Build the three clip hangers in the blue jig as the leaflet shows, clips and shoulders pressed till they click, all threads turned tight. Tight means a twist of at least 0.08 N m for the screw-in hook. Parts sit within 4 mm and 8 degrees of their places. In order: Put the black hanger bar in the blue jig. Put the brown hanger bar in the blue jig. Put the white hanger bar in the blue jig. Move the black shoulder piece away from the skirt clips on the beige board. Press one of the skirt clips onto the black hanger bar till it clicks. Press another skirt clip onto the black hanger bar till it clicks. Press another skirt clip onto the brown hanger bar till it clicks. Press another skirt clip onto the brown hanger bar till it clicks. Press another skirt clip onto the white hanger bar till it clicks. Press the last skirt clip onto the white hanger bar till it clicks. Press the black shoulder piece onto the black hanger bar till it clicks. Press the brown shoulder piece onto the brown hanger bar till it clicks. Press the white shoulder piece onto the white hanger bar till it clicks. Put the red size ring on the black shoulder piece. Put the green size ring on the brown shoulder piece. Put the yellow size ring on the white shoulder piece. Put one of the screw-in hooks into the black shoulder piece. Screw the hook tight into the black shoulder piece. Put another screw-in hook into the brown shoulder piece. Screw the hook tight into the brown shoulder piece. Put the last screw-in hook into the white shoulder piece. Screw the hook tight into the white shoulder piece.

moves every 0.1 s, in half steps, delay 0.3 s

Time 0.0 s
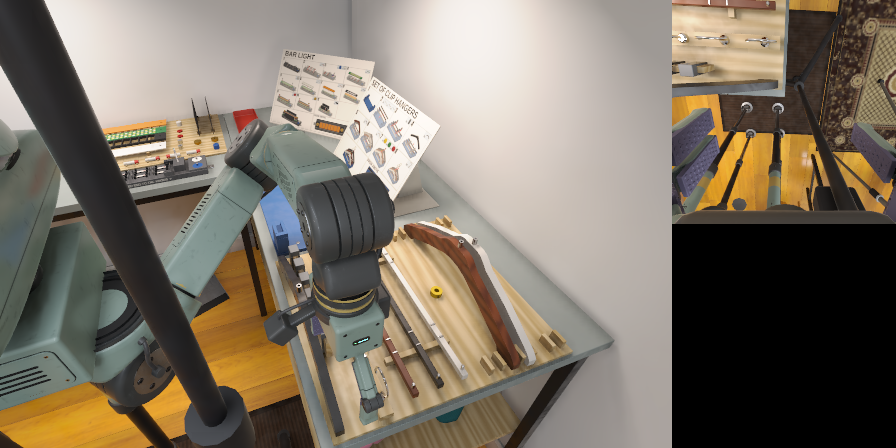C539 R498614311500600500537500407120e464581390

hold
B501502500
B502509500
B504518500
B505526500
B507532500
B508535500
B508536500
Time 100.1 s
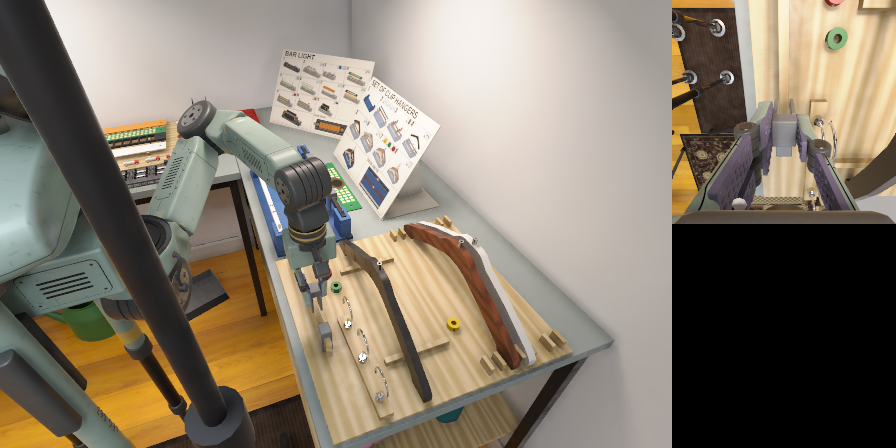C539 R482641374501600500595499532021e418593440

R464492600501500508500e409488482
R464492600501500506500e415488477
R463492602501500506500e423482473
R465494603499500507500e436480474
R466494601501500506500e451490478
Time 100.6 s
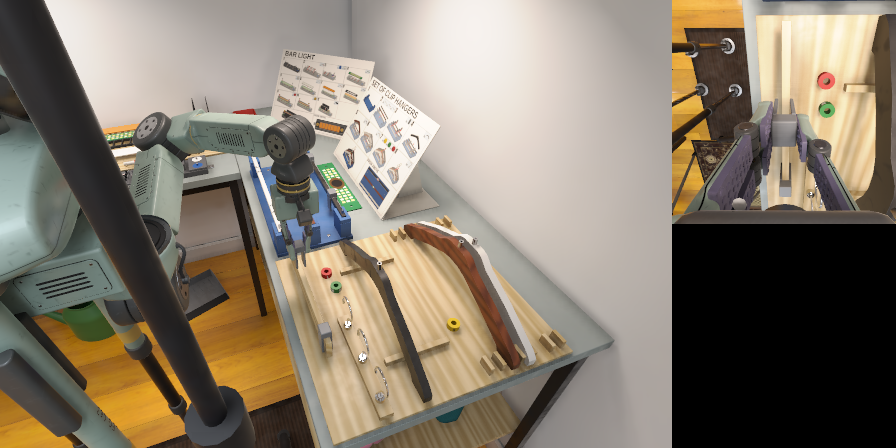C539 R471637404496600498594505532021e392596438

R464494600501500506500e458482476
R464496600501500506500e468484479
R464496600501500506500e479500491
R466496601e488504495
R466496601501500506500e492480488
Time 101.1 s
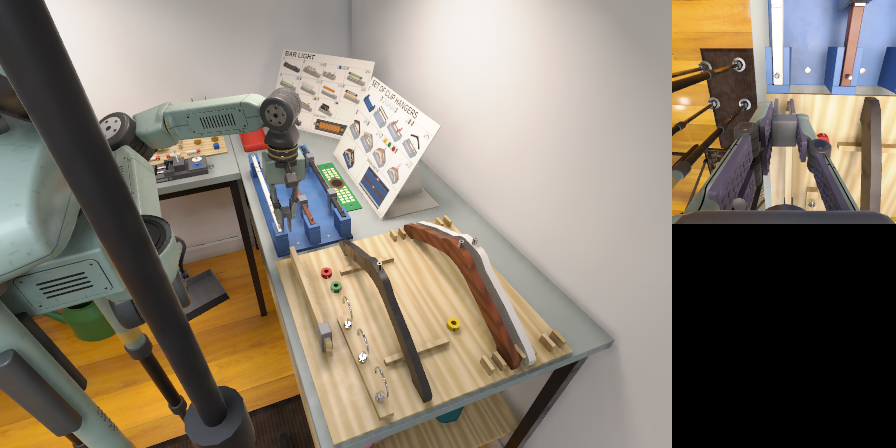C539 R462635429491600496594510532021e378592432

R464496600501500506500e500478490
R465496603501500506500e507492501
R465500603501500506500
R465500603501500506500
R465502603499500507500
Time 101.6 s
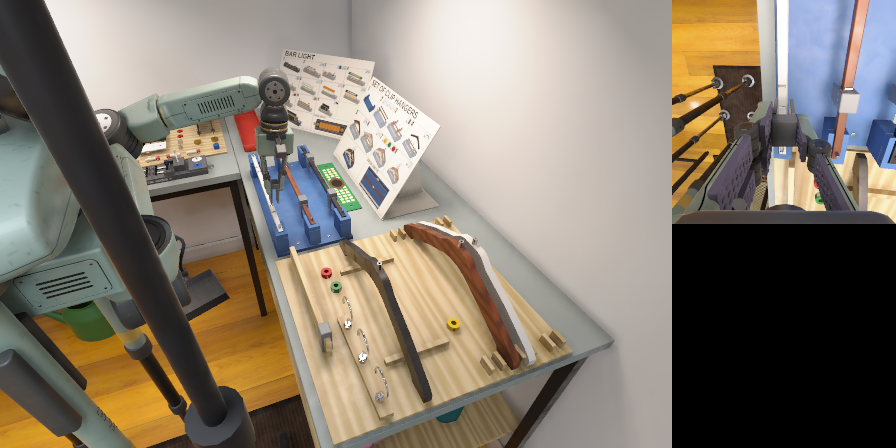C539 R452634459487599494594514532021e377590430

R466502601501500508500
R466504601502502507500
R466508601502502504500
R468514596
R476522576
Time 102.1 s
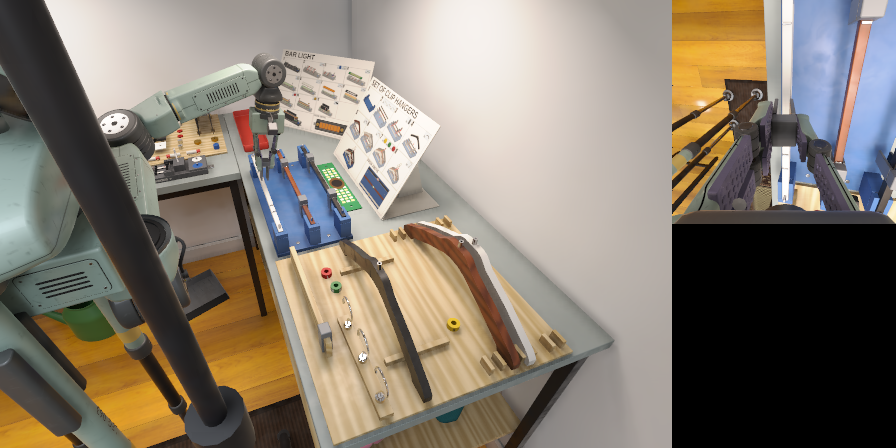C539 R443634484482598492593520532021e385593435

R486528548
R494520523
hold
hold
hold
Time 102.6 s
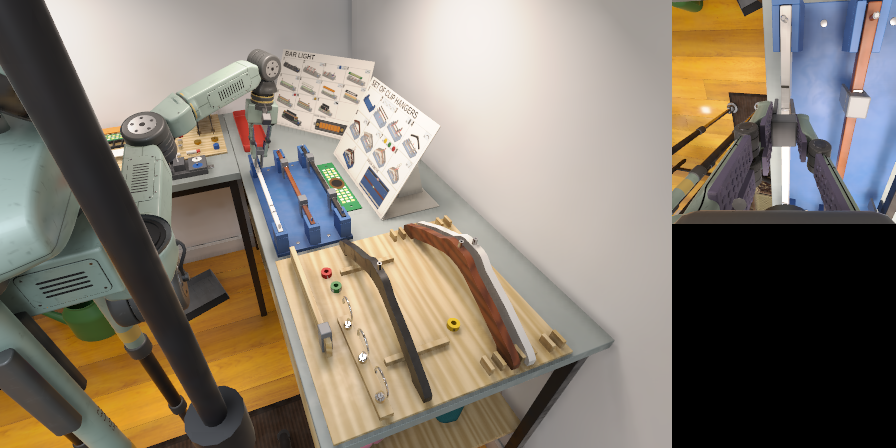C539 R436639504481598493593521532021e393596439

hold
hold
hold
R503500500
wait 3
R500506500
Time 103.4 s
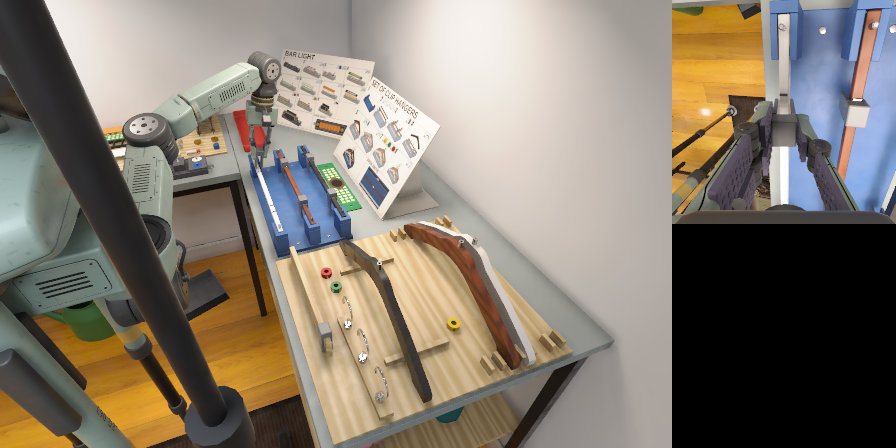C539 R436639504481598493593521532021e393596439

R500512500
R500512500
R498508499
R496504499
R494502498
R494500498
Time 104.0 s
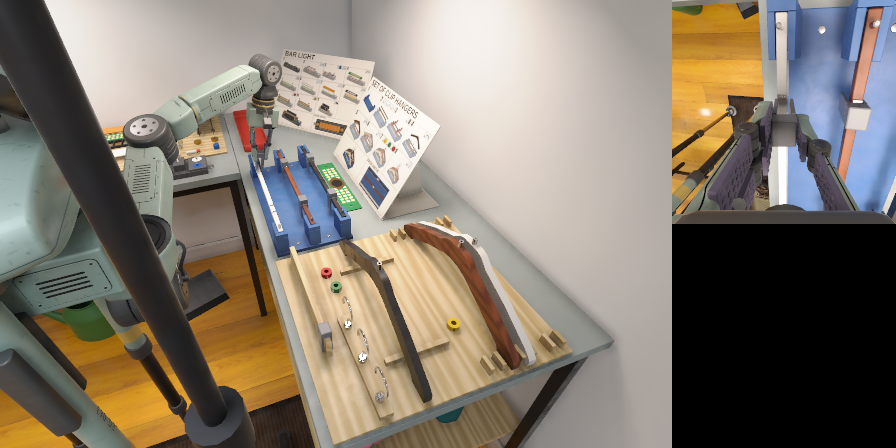C539 R436641504481598493593521532021e392597439

R494502498
R497504500
R497506500
R496508499503500490500
R493508496506500479500
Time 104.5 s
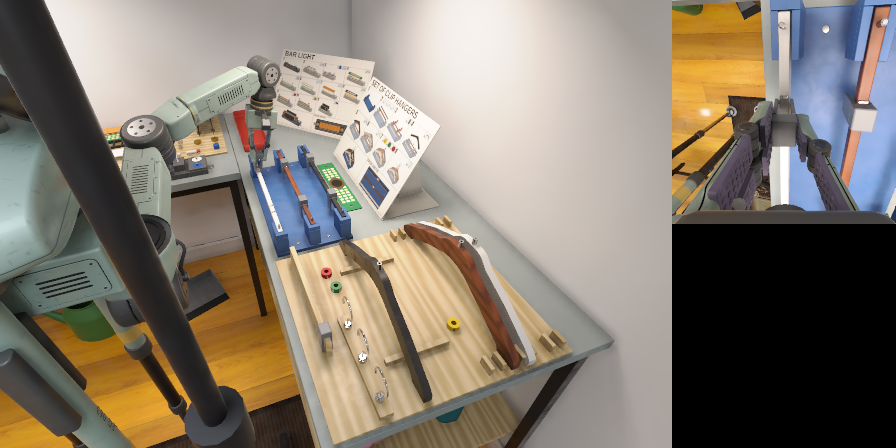C539 R435642504481598494593520532021e391598438

R490506497507500475500
R491506498507500475500
R496504499506500484500
R498500499
hold
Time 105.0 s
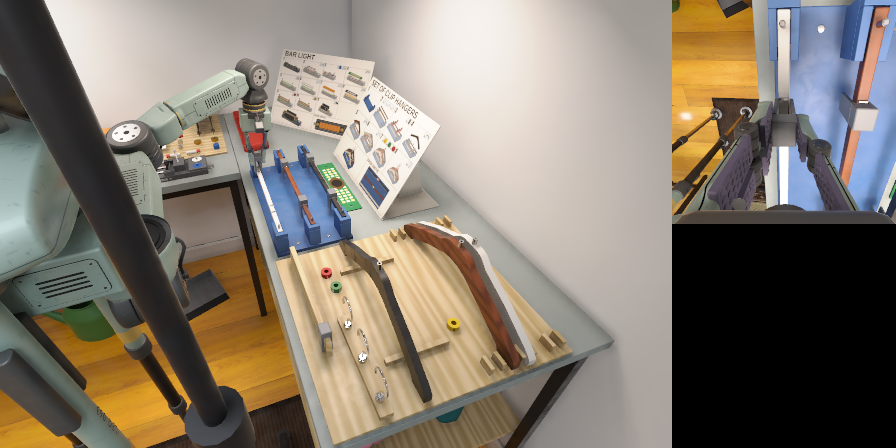C539 R433644503495600498594505532021e379601435

hold
R500518500
R500534500498500499500
R500538500
R500530500
